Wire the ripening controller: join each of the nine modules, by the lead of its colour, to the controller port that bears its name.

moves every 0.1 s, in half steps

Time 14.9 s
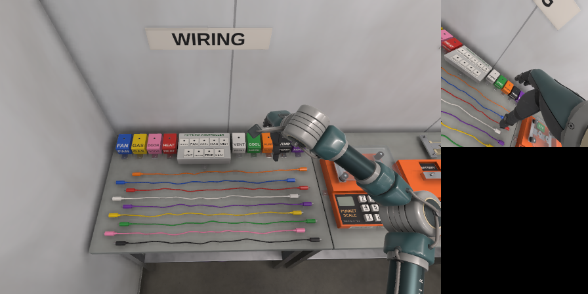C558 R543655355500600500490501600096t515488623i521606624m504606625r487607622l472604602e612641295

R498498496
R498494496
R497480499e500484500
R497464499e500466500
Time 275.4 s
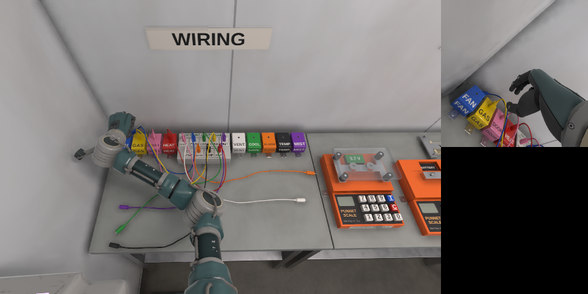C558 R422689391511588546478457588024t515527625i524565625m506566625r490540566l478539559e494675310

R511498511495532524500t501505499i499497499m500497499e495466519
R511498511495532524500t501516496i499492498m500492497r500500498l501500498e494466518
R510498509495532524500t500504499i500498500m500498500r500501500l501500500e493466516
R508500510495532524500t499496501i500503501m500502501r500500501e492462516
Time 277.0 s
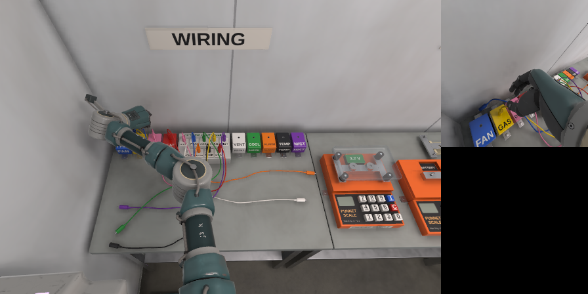C558 R430691401481592534578493563020t514529624i523564625m506564625r490540566l479539559e486648319

R503516514495520515500e474492495
R499522513499510507500e474500494
R497520508
R499510503
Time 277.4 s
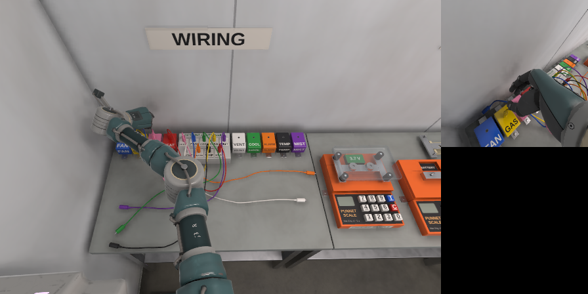C558 R430695404477591535584500555020t514529624i523564625m506564625r490540566l479539559e482647318

hold
hold
R499500498
R499516503
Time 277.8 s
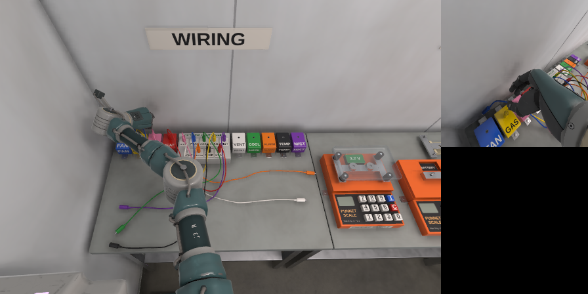C558 R430696405477591535583500555020t514529624i523564625m506564625r490540566l479539559e482647318

R497534508
R493544509
R491544510
R492538507
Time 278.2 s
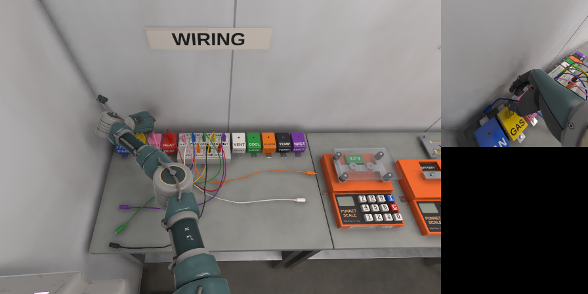C558 R429705408477591535583500555020t515529624i523564625m506564625r490540566l479539559e475651316

R493526505
R496518502t501500500
hold
hold
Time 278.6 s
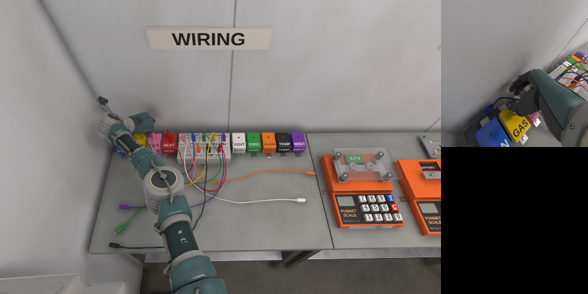C558 R428707409478591535583499555020t515529624i523564625m506564625r490540566l479539559e470651314

hold
hold
Rt499505500i500495500m500495500
hold
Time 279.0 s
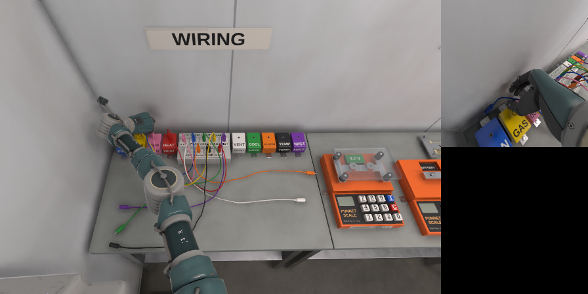C558 R428707409478591535583499555015t515531624i523562626m506561625r490540566l479539559e470651314

Rt499505500i500495500m500495500
Rt500505500i500495500m500495500
Rt500505500i500495500m500495500
Rt500505500i500494500m500495500
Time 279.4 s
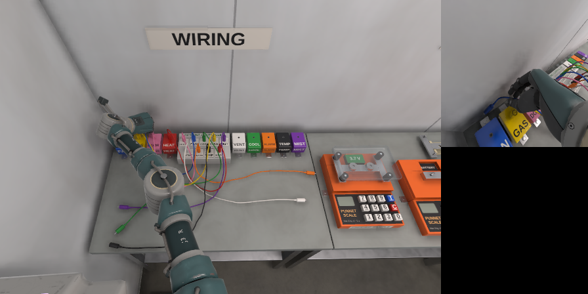C558 R428707409478591535583499555004t515537625i523556626m506556625r490540566l479539559e470651314

Rt500505500i500494500m500495500
Rt500505500i500494500m500495500
Rt500507500i500494499m500494500
Rt500508499m500494499
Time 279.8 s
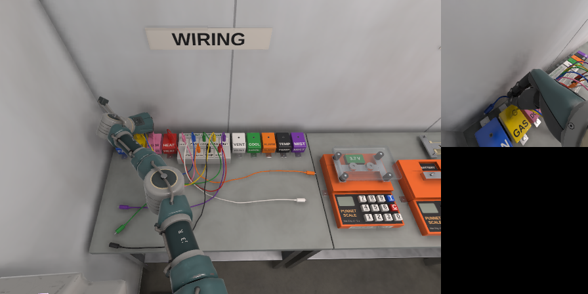C558 R428707409478591535583499555000t514539626i524549625m506552627r490540566l479539559e470651314

Rm500496498
Rt501511497i499496499m500494497r500500499
Rt502516494i498494498m499492495r500500497l500500498
Rt502519493i497492497m499490495
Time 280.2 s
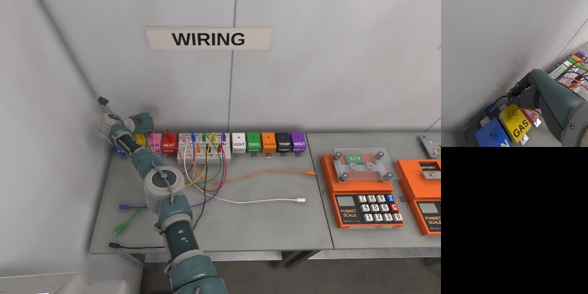C558 R428707409478591535583499555000t514540626i524547624m507552627r490540565l479539558e470651314

Rt502519493m499490495r500500497l501500497
Rr500500497
Rm498490495r500500497l501500498
Rr500500497l500500498
Rr500500497l500500498
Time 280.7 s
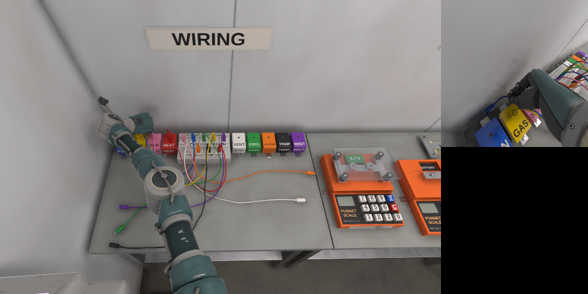C558 R428707409478591535583499555000t513540625i523546624m506551626r490540561l479539555e470651314

R499490492l500500498
R497472488r500501497l500501498
R497454486l500501498
R498444484r500501498
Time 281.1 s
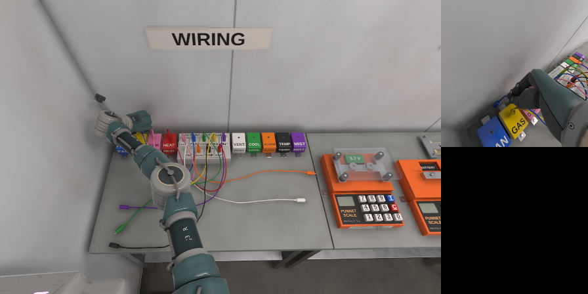C558 R427703407478591535583500555000t513540625i523546624m506551626r490541558l479540552e474650316

R498440479r500501498l500501499
R497440477l500501499e521472513
R495442476499500498500r499501499
R492446475r499501499
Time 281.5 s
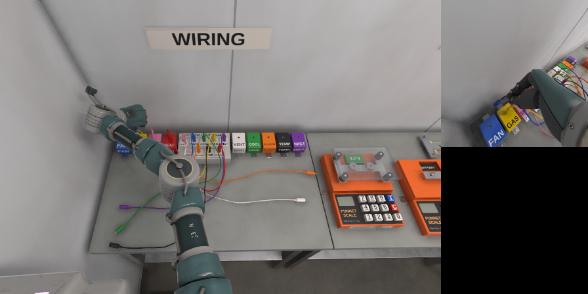C558 R426689403478591535583499555000t513540625i523545624m506551626r490542556l478541551e480645318

R491454473r500502499
R493464477
R493476483e503484501
Re500486500
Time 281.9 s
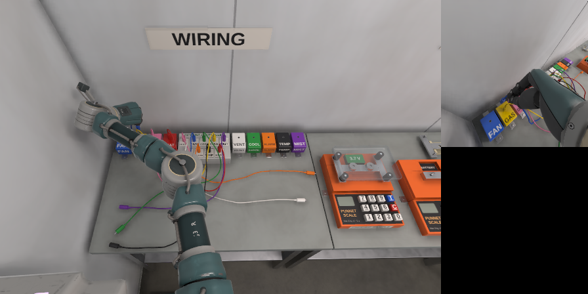C558 R425682399478591535583499555000t513540625i523545624m506551626r490543556l478541551e482641319

hold
hold
hold
R500498496
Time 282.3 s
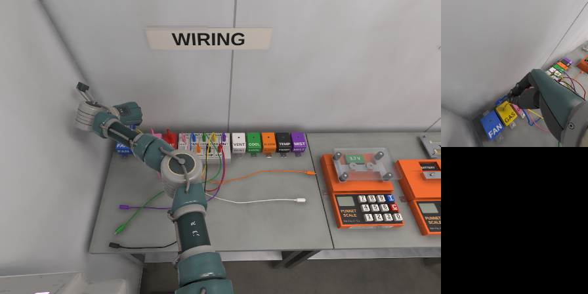C558 R425683399478591535583499555000t513540625i523545624m506551626r490543556l478541551e482641319

hold
hold
hold
hold
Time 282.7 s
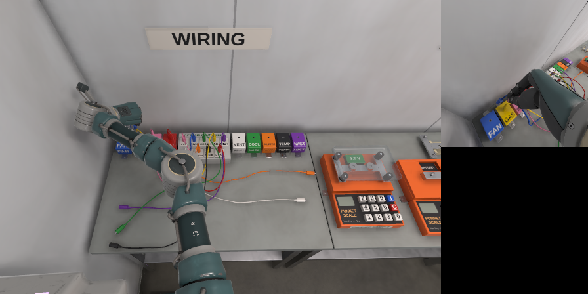C558 R425683399478591535583499555000t513540625i523545624m506551626r490543556l478541551e482641319

hold
hold
R485494495500486500500
R472488490500474500500
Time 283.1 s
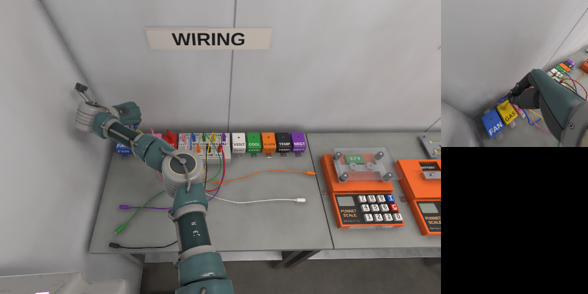C558 R424682398477591534581499558000t513540625i523545624m506551626r490543556l478541551e482641319

R471486482500466500500
R476488473500464500500
R481490465500464500500
R487492458500464500500e552498507
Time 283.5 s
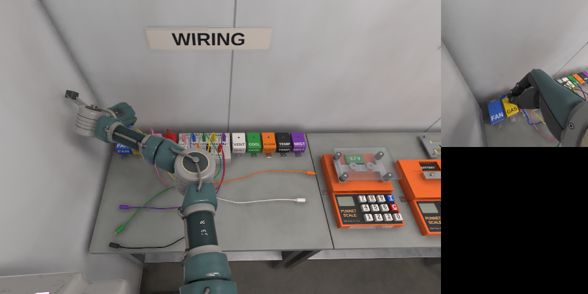C558 R418680392469591526562499579000t513540625i523545624m506551626r490543556l478541551e489641321

R491496452500464500500
R496500448500464500500
R498504442501464502500
R502506441500466500500
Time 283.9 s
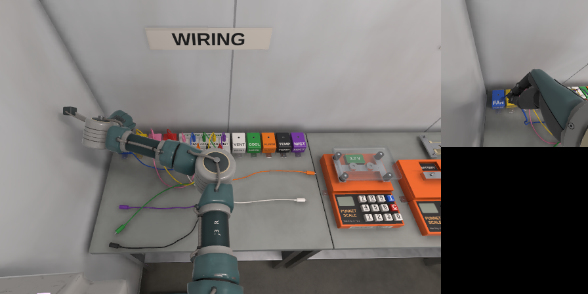C558 R417680381463591517539499592000t513540625i523545624m506551626r490543556l478541551e501642321

R504508440500468500500
R504510440498468501500
R506514441498468501500e547510494
R506516441500468500500e545508493
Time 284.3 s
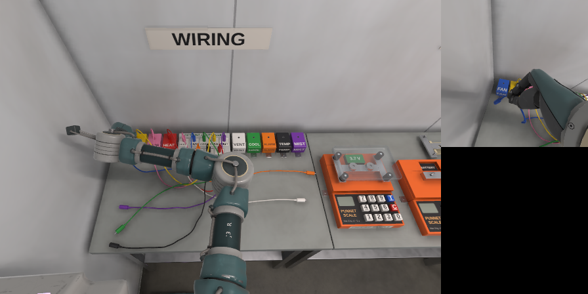C558 R418683368460591508517499598000t513540625i523545624m506551626r490543556l478541551e512645320

R506520441500468500500e542510491
R505524444500468500500e541514490
R507526448500468500500e539516489
R506530450500466500500e540514488
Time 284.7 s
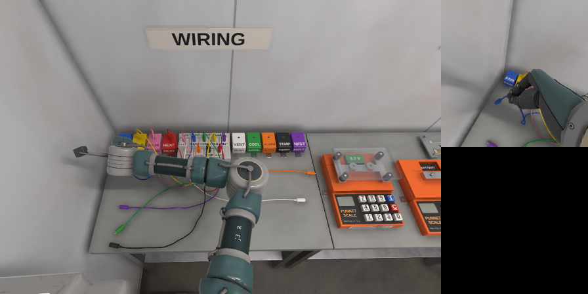C558 R419688356459591498494499600000t513540625i523545624m506551626r490543556l478541551e521647318

R505532455500466500500
R504532462500466500500
R503530471499470498500
R501526480497476499500
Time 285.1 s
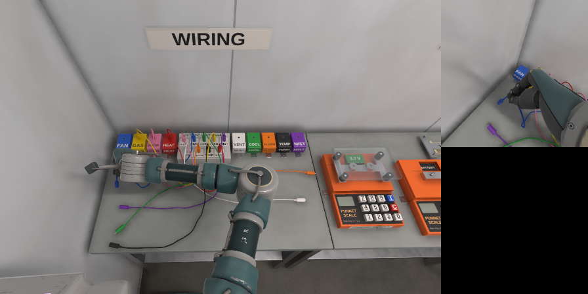C558 R420694349461591489471499596000t513540625i523545624m506551626r490543556l478541551e528650316

R501516491500486500500
hold
R499500498500500500500
hold
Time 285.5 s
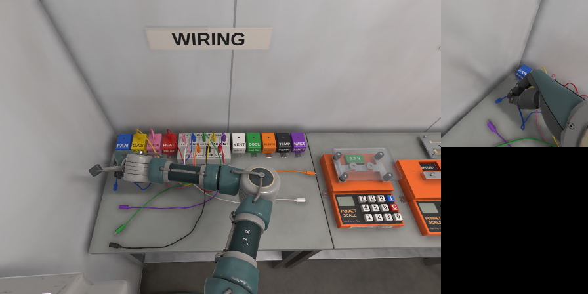C558 R421696348461591487467500595000t513540625i523545624m506551626r490543556l478541551e529651315

hold
hold
hold
hold
